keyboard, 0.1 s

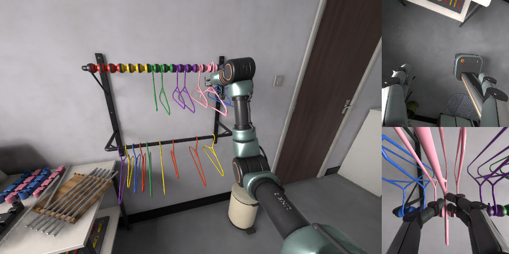R 101 61 675, -19 23 96, -98 0 -19, 1, tips 0 -9 146, 12 9 147, -12 9 147. L -494 290 -36, 0 100 0, 87 0 50, 126, tips 0 75 145, 12 -74 147, -12 -74 147. Base. Head -30 23. Camera 642, 0 39 92, 100 0 0

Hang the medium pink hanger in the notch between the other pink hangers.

R> a2 r7 w13 i1 x1
